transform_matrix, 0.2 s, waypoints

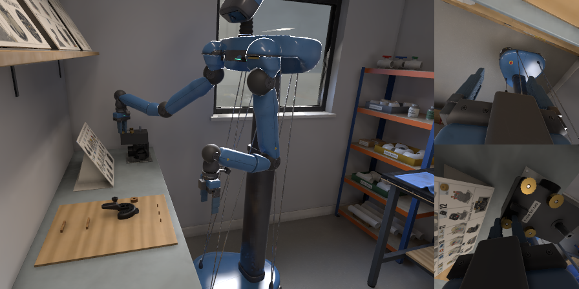R 500 -653 1062, 0 -1 -100, -89 -46 0, 23. L 299 234 954, 0 0 -100, 0 -100 0, 94. Base. Camera 758 1171 1541, -44 -85 -30, -89 45 4
right matrix: 0.462 -0.887 0.004 0.500 -0.887 -0.462 -0.007 -0.653 0.008 -0.001 -1.000 1.062; gripper: 0.023
left matrix: 1.000 0.003 0.003 0.299 0.003 -1.000 0.002 0.234 0.003 -0.002 -1.000 0.954; gripper: 0.094
base: 0.000 0.000 0.000

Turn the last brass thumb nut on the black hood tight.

right matrix: 0.445 -0.895 0.004 0.500 -0.895 -0.445 -0.007 -0.653 0.008 -0.001 -1.000 1.060; gripper: 0.033
left matrix: 1.000 0.000 0.000 0.300 0.000 -1.000 0.000 0.234 0.000 0.000 -1.000 0.954
base: -0.001 0.000 0.000
